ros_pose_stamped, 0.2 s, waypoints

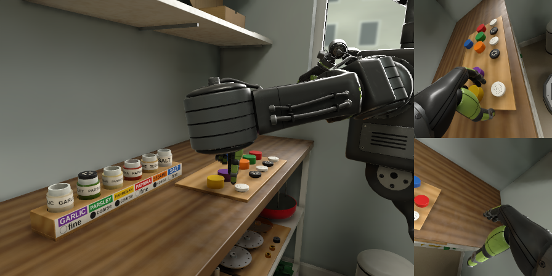R 453 -369 255, 0 -1 -100, 100 0 0, 96, tips 15 -12 123, 21 106 124, 4 106 125, -13 107 122, -28 104 102. L 371 200 63, 0 1 -100, -66 75 1, 62, tips 15 -8 125, 24 -84 125, 7 -85 125, -10 -40 66, -21 -39 60. Base. Camera -132 811 333, 69 -69 -21, -70 -71 2
right_pose: {position: {x: 0.4527, y: -0.3685, z: 0.2553}, orientation: {x: 0.707, y: 0.707, z: -0.004, w: 0.001}}
right_gripper: {position: 0.0960}
right_thumb: {thumb_x: 0.0150, thumb_y: -0.0120, thumb_z: 0.1231}
right_index: {index_x: 0.0211, index_y: 0.1056, index_z: 0.1242}
right_middle: {middle_x: 0.0040, middle_y: 0.1063, middle_z: 0.1253}
right_ring: {ring_x: -0.0125, ring_y: 0.1067, ring_z: 0.1216}
right_little: {little_x: -0.0281, little_y: 0.1044, little_z: 0.1022}
left_pose: {position: {x: 0.3706, y: 0.2005, z: 0.0634}, orientation: {x: -0.352, y: 0.936, z: 0.003, w: 0.000}}
left_gripper: {position: 0.0616}
left_thumb: {thumb_x: 0.0152, thumb_y: -0.0083, thumb_z: 0.1246}
left_index: {index_x: 0.0242, index_y: -0.0844, index_z: 0.1255}
left_middle: {middle_x: 0.0068, middle_y: -0.0854, middle_z: 0.1249}
left_ring: {ring_x: -0.0097, ring_y: -0.0401, ring_z: 0.0659}
left_little: {little_x: -0.0214, little_y: -0.0386, little_z: 0.0597}
base: {forward: 0.0000, left: 0.0000, turn_left: 0.000}

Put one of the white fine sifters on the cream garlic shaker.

right_pose: {position: {x: 0.4529, y: -0.3686, z: 0.2552}, orientation: {x: 0.707, y: 0.707, z: -0.004, w: 0.001}}
left_pose: {position: {x: 0.3608, y: 0.1785, z: 0.0586}, orientation: {x: -0.339, y: 0.941, z: -0.001, w: 0.001}}
left_gripper: {position: 0.0617}
left_thumb: {thumb_x: 0.0153, thumb_y: -0.0081, thumb_z: 0.1246}
left_index: {index_x: 0.0242, index_y: -0.0852, index_z: 0.1255}
left_middle: {middle_x: 0.0069, middle_y: -0.0855, middle_z: 0.1249}
left_ring: {ring_x: -0.0098, ring_y: -0.0401, ring_z: 0.0658}
left_little: {little_x: -0.0210, little_y: -0.0391, little_z: 0.0593}
